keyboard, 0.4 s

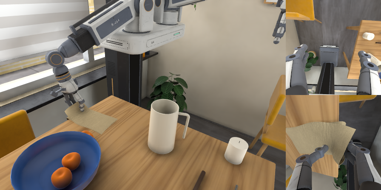R -286 491 711, 27 96 -4, -80 25 55, 24, tips 0 -21 145, 12 20 147, -12 20 147. L 529 139 727, 0 100 0, -57 0 -82, 126, tips 0 75 145, 12 -74 147, -12 -74 147. Camera 1243, 2 50 87, 100 -3 0

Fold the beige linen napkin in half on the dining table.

R> a3 f1 w2 i2 z15 thumb 0 -8 0 index 0 8 0 middle 0 8 0
